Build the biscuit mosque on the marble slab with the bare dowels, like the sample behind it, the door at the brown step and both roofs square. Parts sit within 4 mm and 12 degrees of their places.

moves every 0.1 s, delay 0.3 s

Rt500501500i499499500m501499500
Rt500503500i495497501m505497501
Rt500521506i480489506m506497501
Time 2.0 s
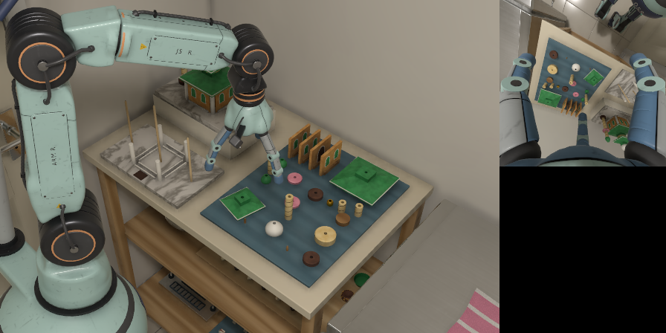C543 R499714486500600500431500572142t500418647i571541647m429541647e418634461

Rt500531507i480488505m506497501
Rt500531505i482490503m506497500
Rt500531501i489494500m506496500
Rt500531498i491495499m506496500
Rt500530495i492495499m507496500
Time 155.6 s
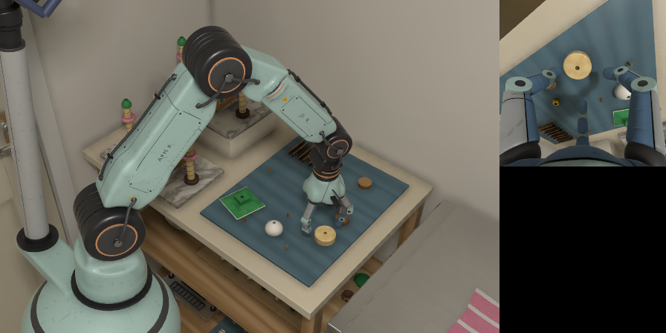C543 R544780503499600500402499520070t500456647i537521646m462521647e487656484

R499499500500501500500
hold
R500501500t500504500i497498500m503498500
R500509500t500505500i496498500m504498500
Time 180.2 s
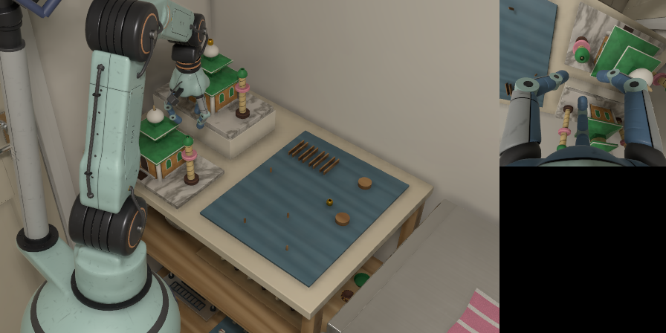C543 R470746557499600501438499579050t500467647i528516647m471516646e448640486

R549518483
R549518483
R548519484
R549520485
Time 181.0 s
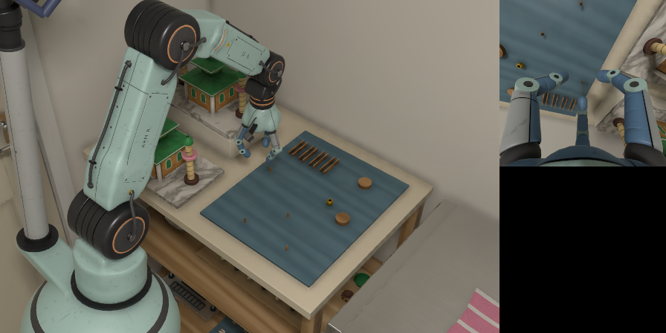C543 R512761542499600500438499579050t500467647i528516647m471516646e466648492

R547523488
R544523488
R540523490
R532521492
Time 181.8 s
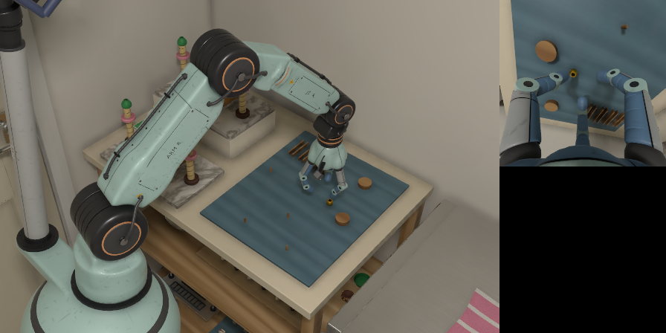C543 R549780531499600500438499579050t500467647i528516647m471516646e491666496

hold
R500510501t500505500i495497500m504498500
R500520501499500500500
R500521500t500505500i495497500m504498500
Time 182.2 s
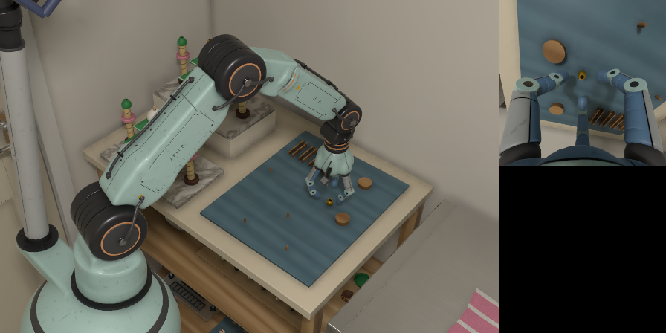C543 R551781531500600500438500579050t500467647i528516647m471516646e491667496

R500515500t500505500i495497500m504498500
R499509500t500505500i495497500m504498500
Rt500505500i495497500m504498500
Rt500505500i495497500m504498500
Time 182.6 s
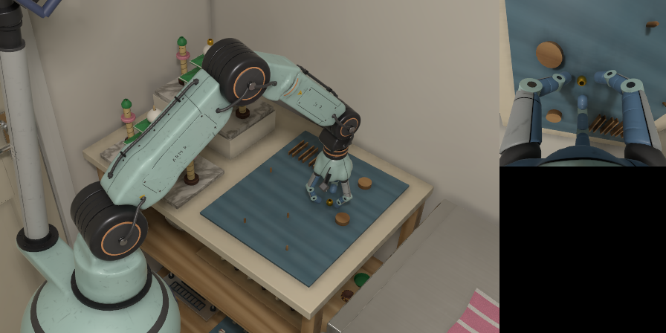C543 R551788531500600499438500579039t500473647i524513647m475514646e494671498

Rt500505500i495497500m504498500
Rt500505500i495497500m504498500
Rt500505500i495497500m504498500
Rt500505500i494497500m504498500
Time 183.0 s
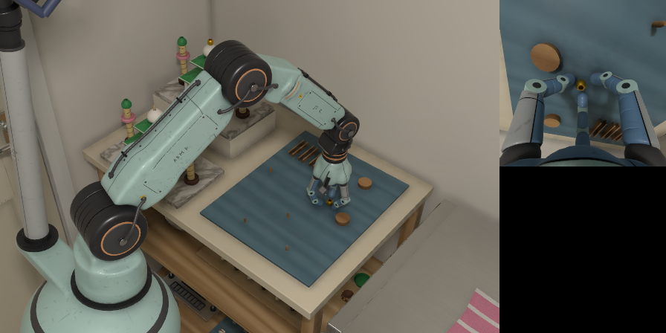C543 R551790531500600499438500579028t500479647i518510647m479512647e494671499

Rt500505500i494497500m504498500
Rt500505500i494497500m504497500
Rt500501500i498499499m501499500
R501501500t500503498i495497497m505497498
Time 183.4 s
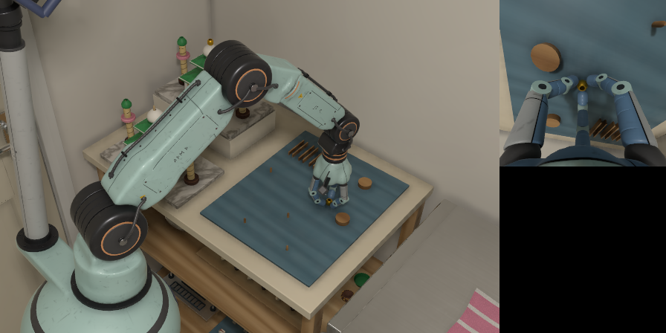C543 R551790531500600499438500579016t500485647i513507647m484510647e494671498

Rm505497497
hold
hold
Ri496498498m504498498
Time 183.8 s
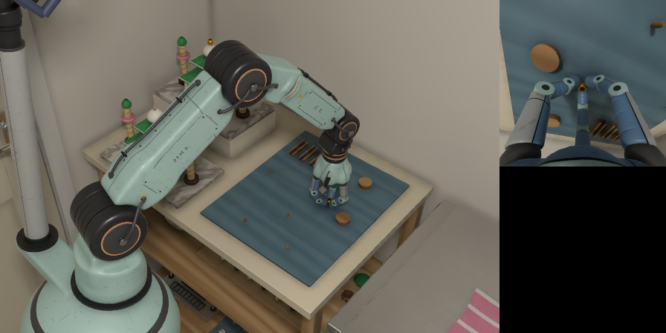C543 R551790531500600499438500579013t500486647i511506647m485509647e494671498

hold
hold
R491488502
R480475505
R467471509
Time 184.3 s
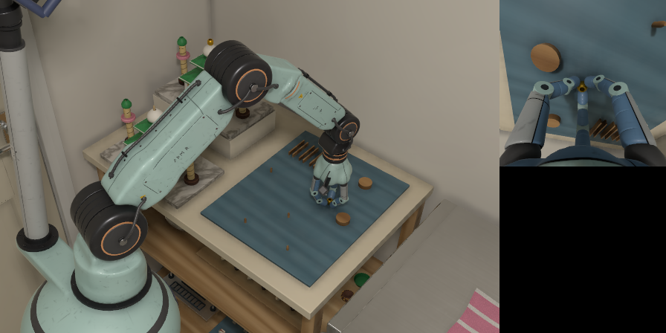C543 R551790531500600499438500579013t500486646i511506647m485509647e494671498

R457473512
R453474513
R453476514
R452477515
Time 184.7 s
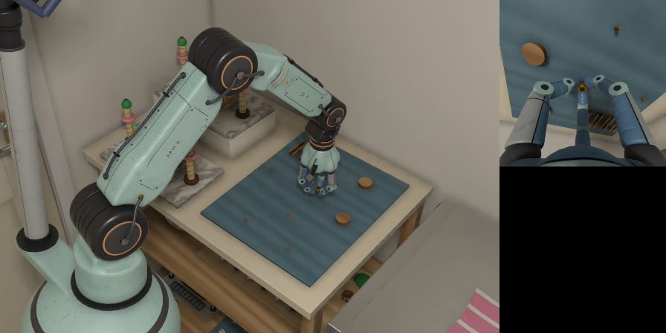C543 R538779535500600500438500579013t500486646i511506647m485509647e483660497

R452477515
R453478515
R453478515
R452478515
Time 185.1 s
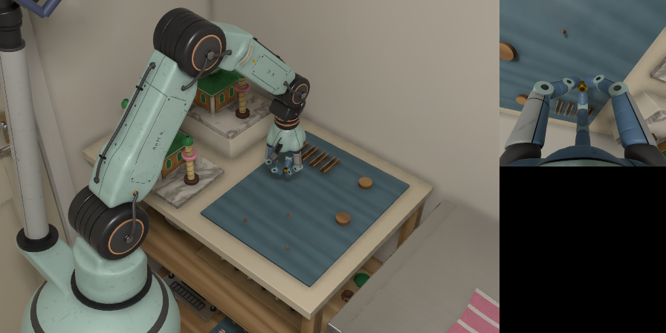C543 R517768541501600499438501579013t500486646i511506647m485509647e469650495

R452478516
R452478517
R453478517
R453478517
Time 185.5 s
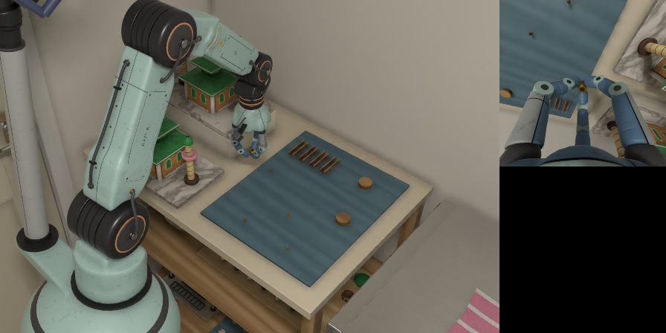C543 R496759548501600499438501579013t500486646i511506647m485509647e457644491

R452478518
R453479518
R453479518
R452479519
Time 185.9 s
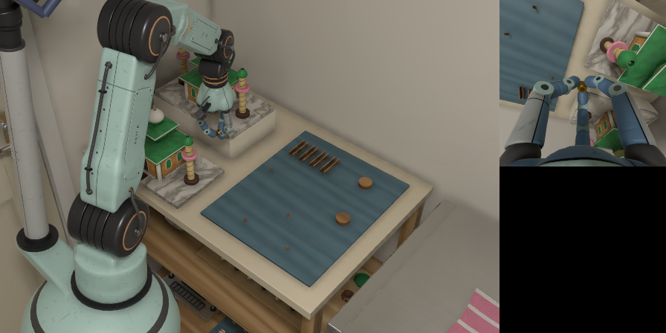C543 R475749555501600499438501579013t500486646i511506647m485509647e449641488

R453481519
R454483519
R458486518
R467493514m504497498
